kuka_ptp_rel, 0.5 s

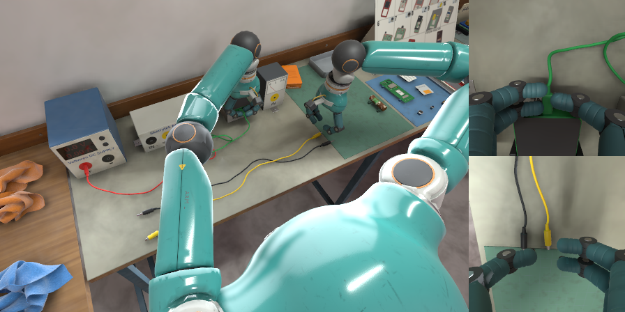R joints 102 106 -61 131 108 -87 52, 376 -316 916, 1 1 -100, 100 1 1, 21, tips 0 -19 129, 12 18 130, -12 18 130. L joints 127 5 -67 39 89 -97 -37, 544 -155 901, -1 0 -100, 14 99 -1, 4, tips 0 13 129, 12 -7 130, -12 -10 131. Torso joints 366. Base. Camera 48 191 1531, 49 -31 -82, -53 -85 0

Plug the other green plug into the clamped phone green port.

R: PTP_REL {A1 0.02, A2 -0.09, A3 0.00, A4 -0.05, A5 -0.02, A6 -0.05, A7 0.05}
R: GRIP(20.4)
L: PTP_REL {A1 0.13, A2 -0.20, A3 0.04, A4 -1.02, A5 -0.06, A6 -0.01, A7 -0.78}
L: GRIP(0.0)
